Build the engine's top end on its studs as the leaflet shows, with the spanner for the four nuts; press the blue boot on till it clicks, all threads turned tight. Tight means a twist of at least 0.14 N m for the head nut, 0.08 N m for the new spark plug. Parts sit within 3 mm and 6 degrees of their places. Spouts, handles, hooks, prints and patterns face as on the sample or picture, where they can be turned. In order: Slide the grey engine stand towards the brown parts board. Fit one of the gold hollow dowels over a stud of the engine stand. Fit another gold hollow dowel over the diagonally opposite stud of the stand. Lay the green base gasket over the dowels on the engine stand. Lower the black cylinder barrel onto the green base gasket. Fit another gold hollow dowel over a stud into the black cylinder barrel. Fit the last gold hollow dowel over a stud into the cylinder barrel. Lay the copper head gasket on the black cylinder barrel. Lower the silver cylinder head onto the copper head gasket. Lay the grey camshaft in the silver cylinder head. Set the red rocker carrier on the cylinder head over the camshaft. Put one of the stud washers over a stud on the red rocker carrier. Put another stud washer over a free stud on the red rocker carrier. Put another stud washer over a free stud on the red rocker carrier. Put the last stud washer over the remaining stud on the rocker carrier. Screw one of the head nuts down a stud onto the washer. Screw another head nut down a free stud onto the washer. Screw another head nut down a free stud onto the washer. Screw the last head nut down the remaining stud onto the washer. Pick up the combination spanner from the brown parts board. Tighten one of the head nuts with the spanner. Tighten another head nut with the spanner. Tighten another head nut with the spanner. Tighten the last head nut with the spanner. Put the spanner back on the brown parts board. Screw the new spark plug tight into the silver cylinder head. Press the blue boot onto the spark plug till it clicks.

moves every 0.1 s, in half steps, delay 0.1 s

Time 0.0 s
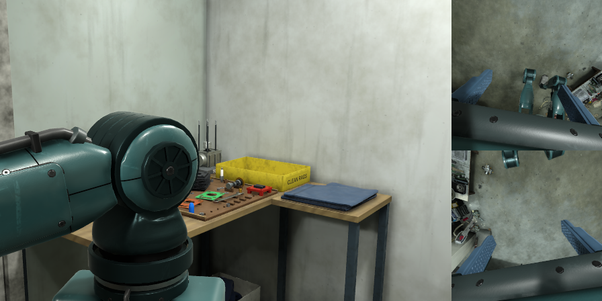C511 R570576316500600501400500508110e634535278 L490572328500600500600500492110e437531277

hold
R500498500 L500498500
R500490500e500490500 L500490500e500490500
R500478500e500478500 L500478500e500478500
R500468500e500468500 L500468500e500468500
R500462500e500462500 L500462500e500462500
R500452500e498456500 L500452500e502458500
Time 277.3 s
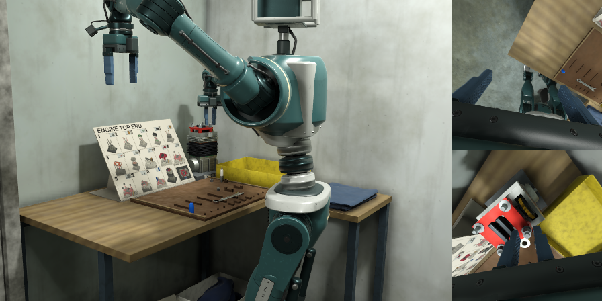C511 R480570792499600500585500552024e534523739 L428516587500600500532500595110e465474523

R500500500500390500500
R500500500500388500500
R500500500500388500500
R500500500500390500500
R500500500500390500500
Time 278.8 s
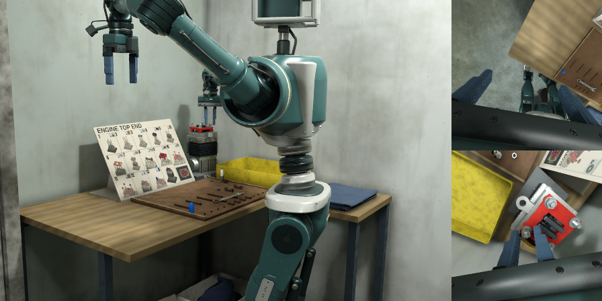C511 R480570792499600500401499489024e534522739 L428516587500600500532500595110e465474523

hold
R500500500500508500476
R500500500500520500500
R500500500500554500500
R498500500500588500500
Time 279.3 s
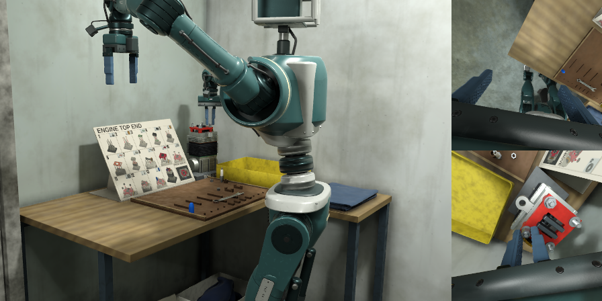C511 R481570792500600500400500496013e534522739 L428516587500600500532500595110e465474523

R498500500500606500500
R498500500500612500500
R498500500500612500500
R498500500500610500500
R498500500500610500500
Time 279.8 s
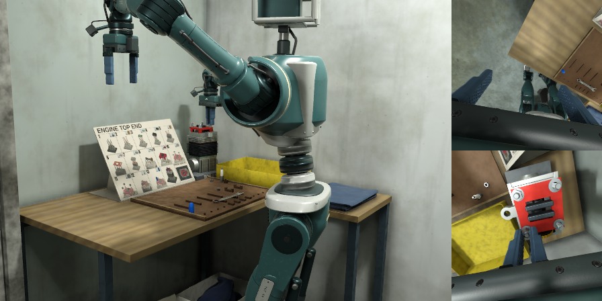C511 R481570792499600500445500584012e534523739 L429516587500600500532500595110e465474523

R498500500500610500500
R498500500500612500500
R498500500500612500500
R498500500500610500500
R498500500500610500500
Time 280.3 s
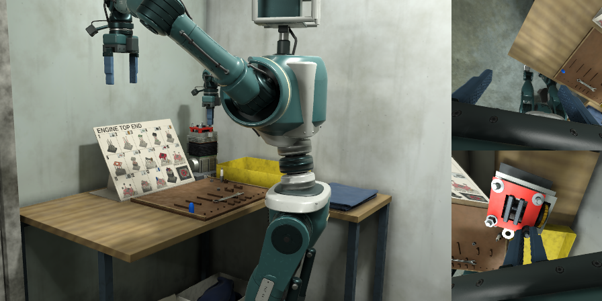C511 R481570792499600500534500594012e534523739 L429516587500600500532500595110e465474523

R498500500500612500500
R498500500500612500500
R498500500500610500500
R498500500500610500500
R498500500500610500500
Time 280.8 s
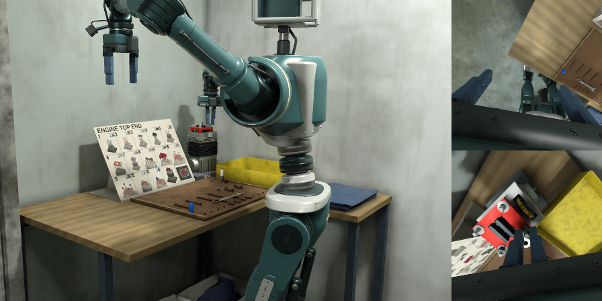C511 R481570792499600500600501509012e535524739 L429516587500600500532500595110e465474523

R498500500500610500500
R500500500500612500500
R500500500500612500500
R500500500500612500500
R500500500500612500500
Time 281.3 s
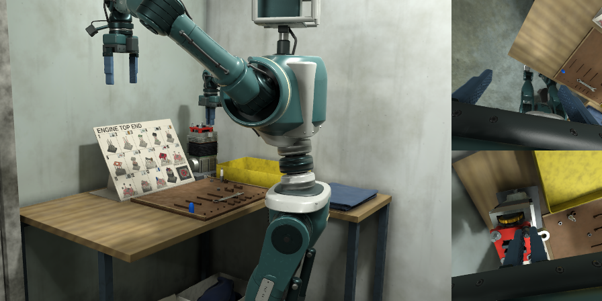C511 R481570792499600500559501419012e535525739 L428516587500600500532500595110e465474523

R500500500500610500500
R500500500500608500500
R500500500500594500500
R500500500500572500500
R500500500500540500500
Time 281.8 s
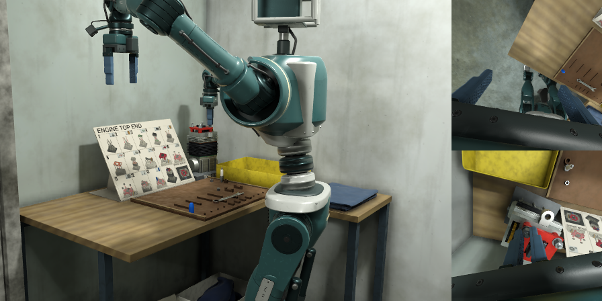C511 R481570792499600501470500405012e534525739 L428516587500600500532500595110e465474523

hold
hold
R500498500500494500512
R500498500500482500500
R500498500500448500500
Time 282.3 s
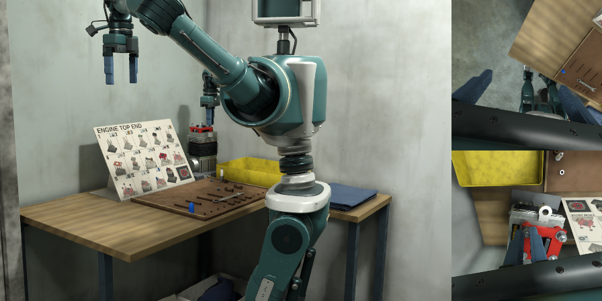C511 R481570792499600500462500408012e534525739 L428516587500600500532500595110e465474523

R500498500500414500500
R500500500500400500500
R500500500500396500500
R500500500500394500500
R500500500500394500500
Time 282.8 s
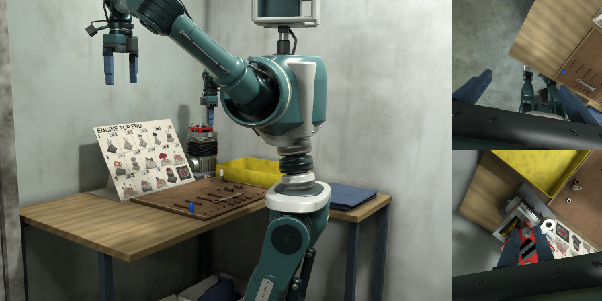C511 R481570792499600500541501409024e534524739 L428516587500600500532500595110e465474523

R500500500500394498500
R500500500500396498500
R498500500500396500500
R500500500500394502500
R500500500500394500500
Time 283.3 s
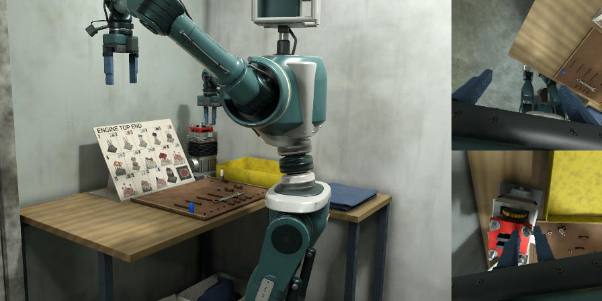C511 R480570792499600500599501483024e534524739 L428516587500600500532500595110e465474523

R500500500500394500500
R498500500500396500500
R500500500500396500500
R500500500500394500500
R502500500500394500500
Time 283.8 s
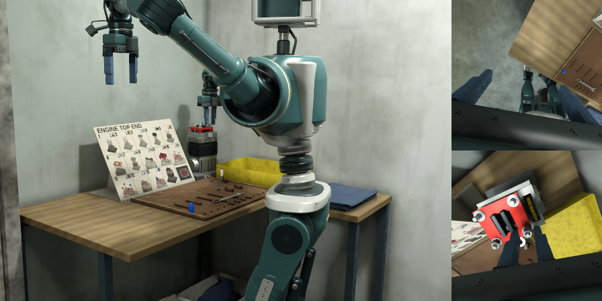C511 R480570792499600500576500565024e534523739 L428516587500600500532500595110e465474523

R502500500500394500500
R500500500500396500500
R500500500500396500500
R500500500500398500500
R500500500500412500500
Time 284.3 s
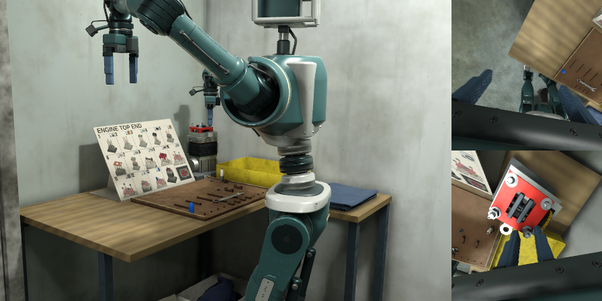C511 R481570792499600500489499599024e535523739 L428516587500600500532500595110e465474523

R500500500500432500500
R500500500500460500500
hold
hold
hold
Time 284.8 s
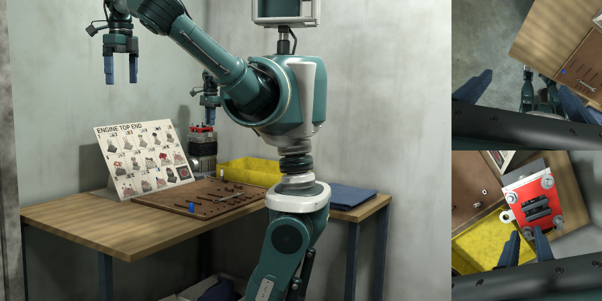C511 R481570792499600500441499581024e535523739 L428516587500600500532500595110e465474523

R500498500500506500476
R500498500500518500500
R500500500500552500500
R500500500500586500500
R500502500500602500500
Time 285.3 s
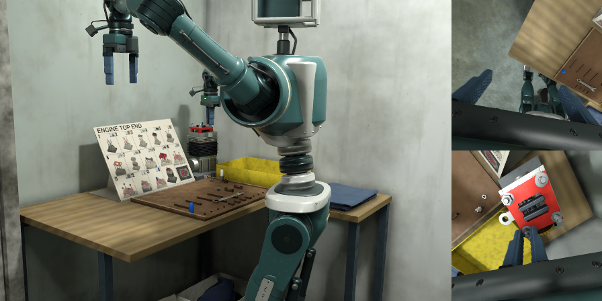C511 R481570792499600501465499594012e535523739 L428516587500600500532500595110e465474523

R500500500500604500500
R500500500500604500500
R500500500500606500500
R500500500500606500500
R500500500500606500500
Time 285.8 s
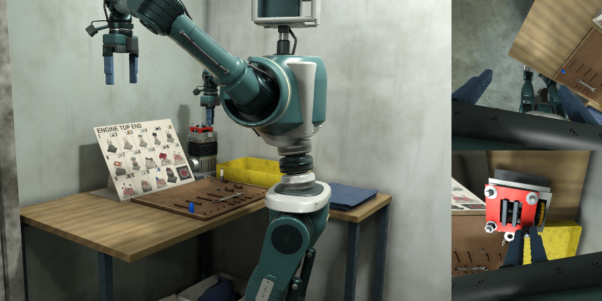C511 R481570792499600500558500582012e534523739 L428516587500600500532500595110e465474523

R500500500500606500500
R500500500500604500500
R498500500500604500500
R498500500500604500500
R498500500500606500500
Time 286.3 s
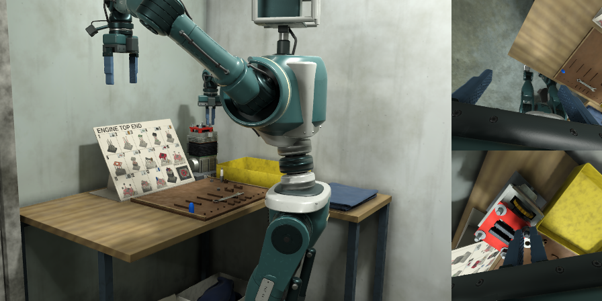C511 R481570792499600500600501508012e534524739 L429516587500600500532500595110e465474523

R498500500500606500500
R498500500502604500500
R498500500502604500500
R498500500500606500500
R498500500500606500500
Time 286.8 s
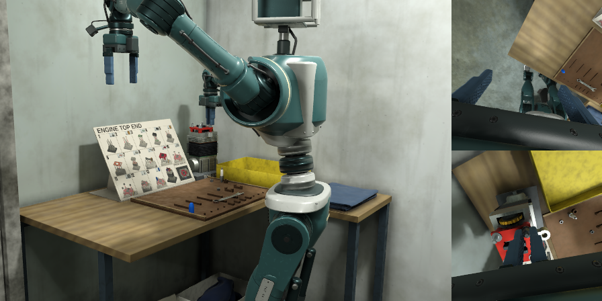C511 R481570792500600501563501422012e534524739 L429516587500600500532500595110e465474523

R498500500500604502500
R498500500500602502500
R498500500500588500500
R498500500500568500500
R498500500500538500500
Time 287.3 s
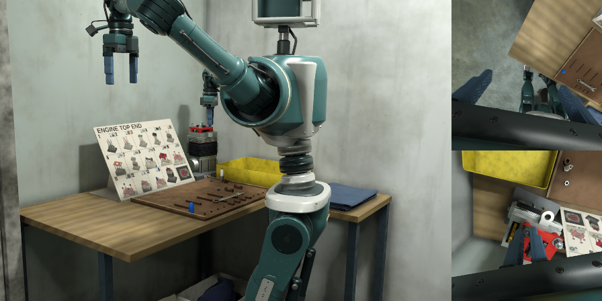C511 R481570792500600500470500405012e534525739 L429516587500600500532500595110e465474523

hold
hold
R498500500500494500512
R498500500500482500500
R500500500500448500500
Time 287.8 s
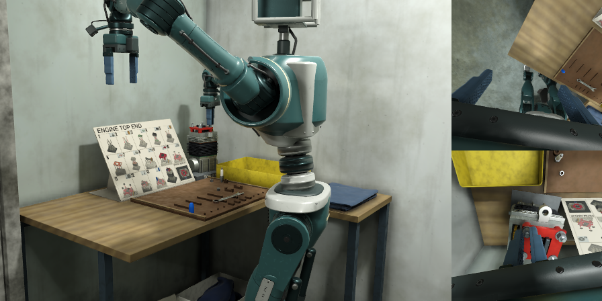C511 R481570792500600500461500408016e534525739 L429516587500600500532500595110e465474523

R502500502500414500500
R502500502500398500500
R500500500500396500500
R500500500500394500500
R500500500500394500500
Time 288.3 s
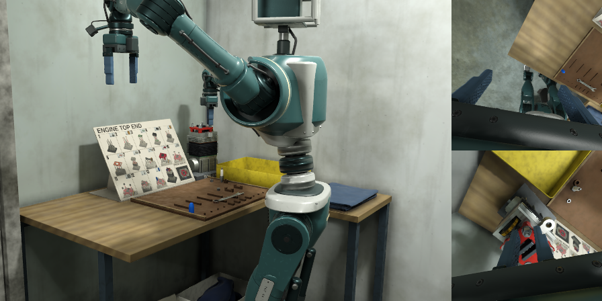C511 R481570792500600500542501409024e534524739 L428516587500600500532500595110e465474523

R500500500500394500500
R500500500500394500500
R500500500500396500500
R500500500500396500500
R500500500500396500500
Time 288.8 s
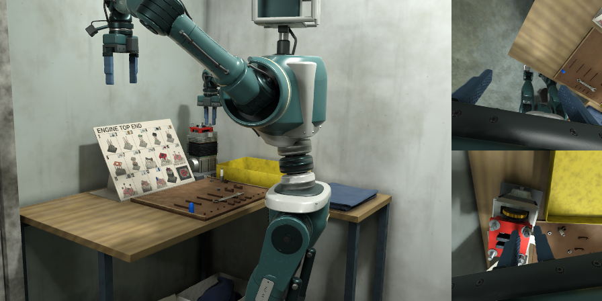C511 R481570792499600500599501484024e534524739 L428516587500600500532500595110e465474523

R500500500500394500500
R500498500500394500500
R500498500500394500500
R500500500500396500500
R500502500500396500500
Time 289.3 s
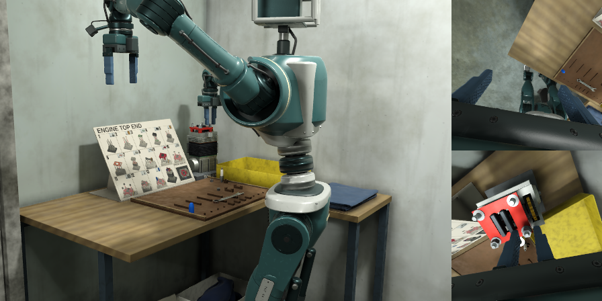C511 R481570792499600501575500566024e535523739 L428516587500600500532500595110e465474523

R500500500500394500500
R500500500500394500500
R500500500500394500500
R500500500500398500500
R500500500500412500500
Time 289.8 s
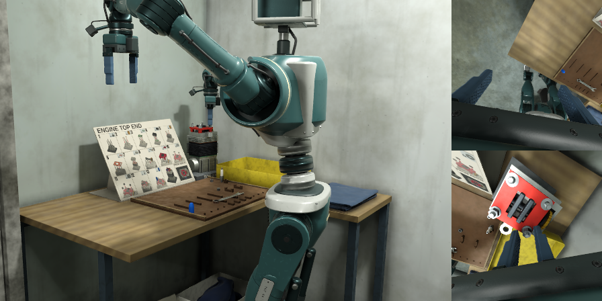C511 R481570792499600501478499598024e535523739 L428516587500600500532500595110e465474523

R500500500500432500500
R500498500500462500500
hold
R500500500
hold
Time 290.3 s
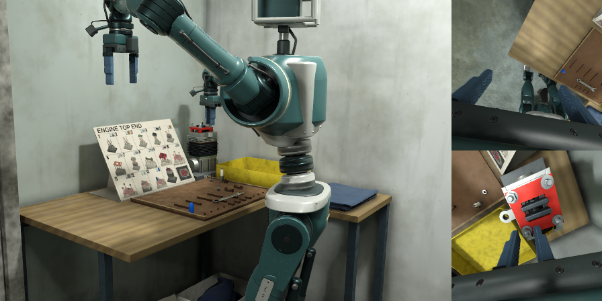C511 R481569792499600501441499581024e535523739 L428516587500600500532500595110e465474523

hold
hold
R500500500500506500476
R500500500500518500500
R500500500500550500500
R500500500500584500500
